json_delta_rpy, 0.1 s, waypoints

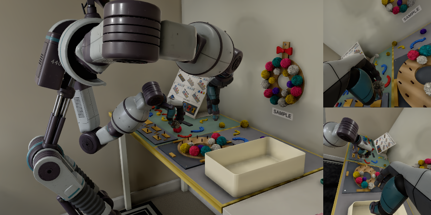R 440 -381 259, -1 0 -100, 50 86 0, 49, tips 21 23 153, 33 93 154, 9 93 154. L 463 -30 109, 17 23 -96, -89 -39 -25, 22, tips 20 -38 153, 33 -80 154, 9 -81 154. Base. Camera -213 -1272 620, 42 86 -29, 89 -45 -5

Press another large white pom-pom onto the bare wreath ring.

{"right": {"position": {"x": 0.1, "y": 0.5, "z": 1.0}, "rotation": {"roll": -0.3, "pitch": 0.0, "yaw": 0.3}, "grip": 0.41, "thumb": {"thumb_x": 0.5, "thumb_y": 0.4, "thumb_z": 0.0}, "index": {"index_x": 0.0, "index_y": -0.7, "index_z": 0.0}, "middle": {"middle_x": 0.0, "middle_y": -0.8, "middle_z": 0.0}}, "left": {"position": {"x": -13.6, "y": -49.1, "z": 0.0}, "rotation": {"roll": 0.1, "pitch": 0.3, "yaw": 0.8}, "grip": 0.06, "thumb": {"thumb_x": 2.3, "thumb_y": -20.5, "thumb_z": -6.5}, "index": {"index_x": -1.2, "index_y": 8.8, "index_z": -2.4}, "middle": {"middle_x": -0.5, "middle_y": 10.0, "middle_z": -3.6}}, "base": {"forward": -0.2, "left": -0.3, "turn_left": 0.0}}
